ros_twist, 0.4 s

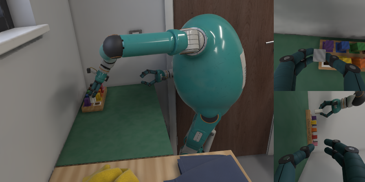R 368 -28 890, 75 66 2, -2 -1 100, 23, tips 0 -20 146, 12 19 147, -12 20 147. L 541 297 921, 50 24 -83, 44 -90 1, 23, tips 0 20 145, 12 -20 146, -12 -20 147. Base. Camera -184 1209 1415, 40 -82 -41, -91 -40 -10

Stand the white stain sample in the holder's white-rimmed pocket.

right_twist: {linear: {x: 0.000, y: 0.000, z: 0.000}, angular: {x: 0.00, y: 0.00, z: 0.00}}
right_gripper: {position: 0.023}
right_thumb: {thumb_x: 0.000, thumb_y: 0.000, thumb_z: 0.000}
right_index: {index_x: 0.000, index_y: 0.000, index_z: 0.000}
right_middle: {middle_x: 0.000, middle_y: 0.000, middle_z: 0.000}
left_twist: {linear: {x: 0.008, y: -0.078, z: -0.043}, angular: {x: 0.00, y: 0.00, z: 0.00}}
left_gripper: {position: 0.008}
left_thumb: {thumb_x: 0.000, thumb_y: 0.000, thumb_z: 0.000}
left_index: {index_x: 0.000, index_y: 0.000, index_z: 0.000}
left_middle: {middle_x: 0.000, middle_y: 0.000, middle_z: 0.000}
cmd_vel: {linear: {x: 0.000, y: 0.000}, angular: {z: 0.000}}
